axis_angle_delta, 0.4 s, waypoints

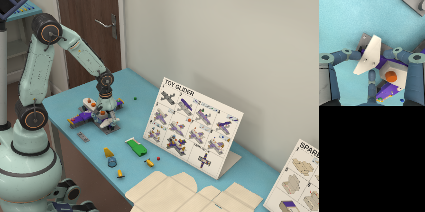R 297 -56 35, 1 0 -100, 2 100 0, 55, tips 0 -34 134, 32 18 137, -31 18 138. Base. Camera -535 -1522 1300, 50 65 -57, 79 -61 0

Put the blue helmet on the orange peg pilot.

position: 0.4 0.6 3.3; rotation: 0.13 0.03 -0.99 2.3; gripper: 5.7; thumb: 0.0 -0.3 0.3; index: 0.0 0.0 0.0; middle: 0.0 0.0 0.0
base: 0.0 0.0 0.0
